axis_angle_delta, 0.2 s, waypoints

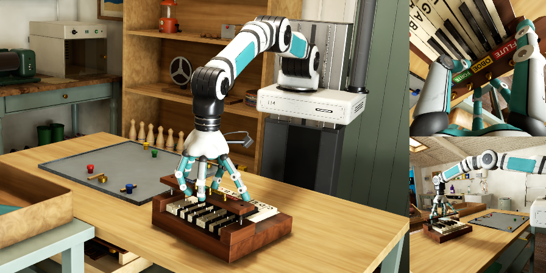R 797 22 924, 0 0 -100, 96 -28 0, 53, tips 0 -35 147, 99 -34 140, 20 27 146, -20 27 146, -99 -34 140. Base. Camera 1789 517 1358, -86 -43 -26, -46 88 5

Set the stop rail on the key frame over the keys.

position: 0.0 0.0 -0.4; rotation: 0.55 0.84 -0.01 0.7; gripper: 3.8; thumb: 0.0 1.5 -0.7; index: -0.4 0.3 0.3; middle: 0.1 -1.4 -0.4; ring: -0.2 -1.4 -0.4; little: 0.5 0.3 0.3
base: 0.0 -0.1 0.0
